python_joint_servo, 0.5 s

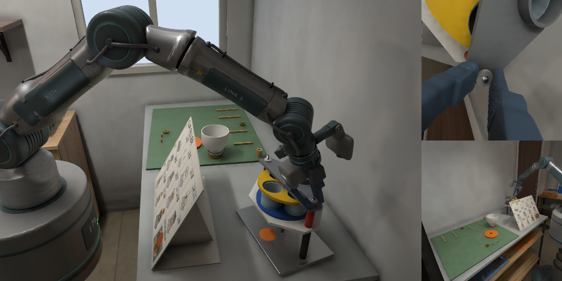R joints 18 47 74 19 40 47, 766 -179 225, 38 9 -92, 89 21 40, 19. Torso joints 243. Base. Camera 424 -748 733, 12 86 -49, 99 -15 -1
arm.servo_j([0.306, 0.828, 1.284, 0.323, 0.699, 0.820])
arm.gripper.move(0.019)
torso.move(0.243)
base.move(0.000, 0.000, 0.000)

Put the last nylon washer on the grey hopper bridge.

arm.servo_j([0.303, 0.828, 1.291, 0.316, 0.686, 0.824])
arm.gripper.move(0.029)
